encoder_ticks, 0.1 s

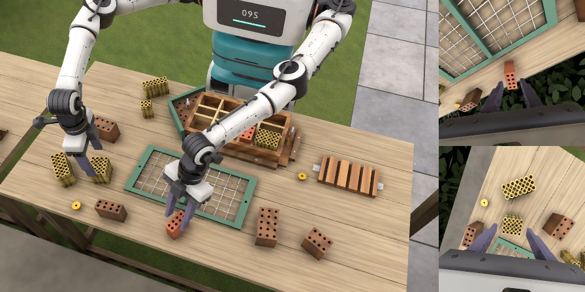R joints 105 30 -124 51 -63 79 86, 612 -330 104, 0 0 -100, -95 -31 0, 82. L joints 90 -10 -105 26 98 -61 14, 699 -30 84, 36 -15 -92, 39 92 0, 48. Torso joints 390. Base. Camera 1034 201 1029, -53 -17 -83, -32 95 1
3238,2393,640,2623,1330,2943,3025,82,3076,1931,851,2344,3166,1351,2210,48,390,0,0,2048

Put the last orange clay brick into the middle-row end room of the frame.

3238,2393,640,2623,1330,2943,3025,82,3058,1928,850,2339,3156,1365,2214,48,390,0,0,2048
